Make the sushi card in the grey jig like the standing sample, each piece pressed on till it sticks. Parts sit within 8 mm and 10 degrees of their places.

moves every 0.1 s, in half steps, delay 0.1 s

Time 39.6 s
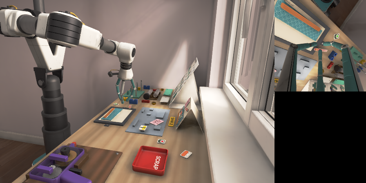C515 R482584507491595529528474593026t500480700i517510700m483509699e441493411

R532512519537596534500e456558462
R531514520537590537500e458558469
R525514517532574533500e465552479
R518512513525552526500
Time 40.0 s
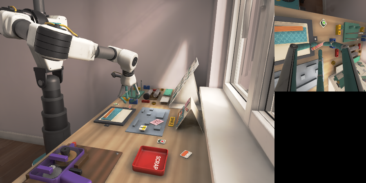C515 R488586511496585553577469556026t500480700i517510700m483509699e434502405

R509506508515528516500
hold
R500500503501504501500
hold
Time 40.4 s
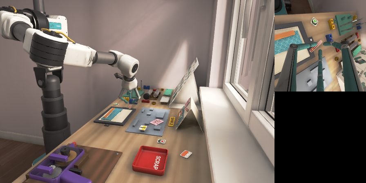C515 R490587513498580561588473538026t500480700i517510700m483509699e431508403

R497498503
hold
R499502504
R500516511499500501500
R499532518
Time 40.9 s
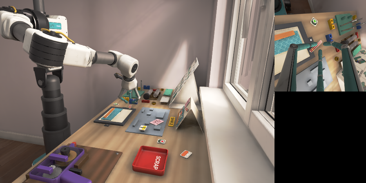C515 R490587513499580561588472538026t500480700i517510700m483509699e430508403

R499538518
R498534511499500501500
R497520506
hold
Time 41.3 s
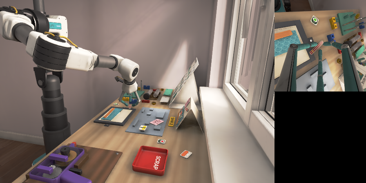C515 R490593515498580560589473538026t500480700i517510700m483509699e432511406

hold
hold
Rt500503500i497499500m502499500
Rt500505500i495497500m507496500
Rt500505500m504498500
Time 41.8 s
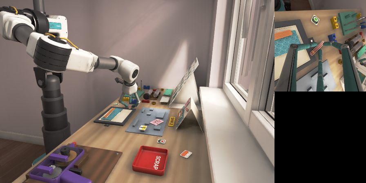C515 R489594515498580560589474538025t500481700i516509700m484509699e432512406

Rt500505500i495497500m504498500
Rt500505500i495497500m504498500
Rt500504499i496498499m505497499
R499500501t500508497i491495496m510494496
